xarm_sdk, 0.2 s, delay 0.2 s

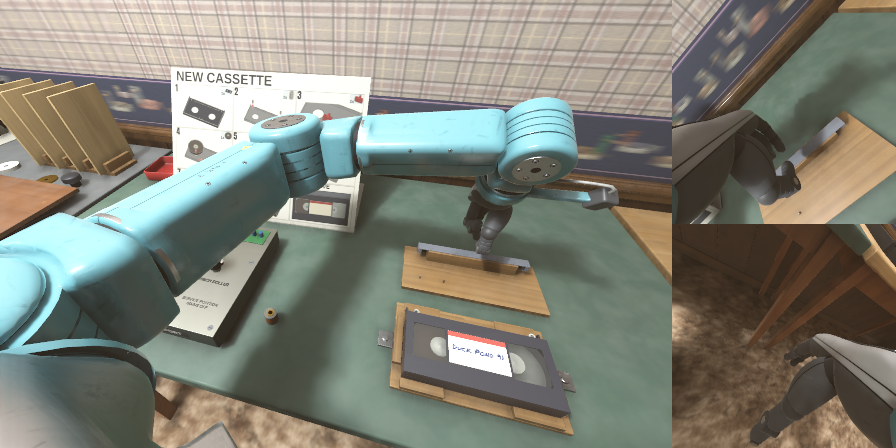R 300 -366 602, -28 0 -96, 96 0 -28, 96, tips 15 -12 123, 21 106 124, 4 106 125. L 643 116 798, -18 -11 -98, -85 -49 21, 8, tips 17 -31 106, 18 -64 108, 6 -43 75. Base. Head 44 41. Camera 241 59 1137, 54 52 -66, 70 -72 0
right.set_servo_cartesian([299.7, -366.4, 602.2, -163.8, -0.3, 90.1])
right.set_gripper_position(850)
right.move_thumb(15.0, -12.0, 123.1)
right.move_index(21.2, 105.6, 124.3)
right.move_middle(4.0, 106.3, 125.3)
left.set_servo_cartesian([643.4, 115.8, 797.9, 167.9, -0.2, -60.2])
left.set_gripper_position(72)
left.move_thumb(17.2, -30.6, 106.5)
left.move_index(17.8, -64.0, 107.6)
left.move_middle(6.4, -43.4, 74.6)
base.move(0.0, 0.0, 0.0)
head.move(44.3, 41.4)

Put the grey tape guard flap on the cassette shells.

left.set_servo_cartesian([644.7, 116.3, 789.5, 168.0, -0.1, -59.7])
left.set_gripper_position(73)
left.move_thumb(17.3, -30.5, 106.5)
left.move_index(17.7, -64.2, 108.0)
left.move_middle(6.4, -43.5, 74.8)
base.move(-0.1, 0.1, 0.0)
head.move(44.2, 41.4)
